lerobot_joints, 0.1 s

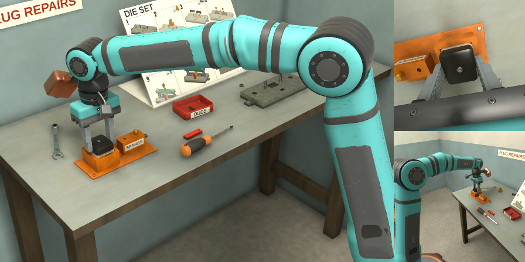R joints -33 15 92 0 74 24, 679 398 66, 0 0 -100, -14 99 0, 51. Base. Camera -375 789 801, 71 -46 -54, -54 -84 0
{"j1.pos": -32.7, "j2.pos": 14.6, "j3.pos": 91.7, "j4.pos": 0.0, "j5.pos": 73.6, "j6.pos": 24.4, "grip.pos": 46, "forward.pos": 0.0, "left.pos": 0.0, "turn_left.pos": 0.0}

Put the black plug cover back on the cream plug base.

{"j1.pos": -32.7, "j2.pos": 14.7, "j3.pos": 92.0, "j4.pos": 0.0, "j5.pos": 73.3, "j6.pos": 24.4, "grip.pos": 44, "forward.pos": 0.0, "left.pos": 0.1, "turn_left.pos": 0.0}
